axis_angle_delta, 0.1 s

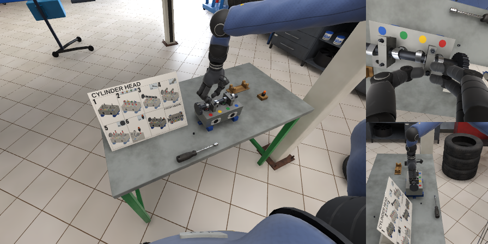R 743 -298 973, 0 0 -100, -36 93 0, 11, tips 0 -17 158, 15 15 159, -15 17 160. Base. Head -12 49. Camera 133 -23 1541, 64 -13 -76, -21 -98 0

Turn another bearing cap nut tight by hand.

position: 0.3 -0.2 0.1; rotation: 0.00 0.00 1.00 23.7; gripper: 1.1; thumb: 0.0 0.0 0.0; index: 0.0 0.0 0.0; middle: 0.0 0.0 0.0
base: 0.0 0.0 0.0
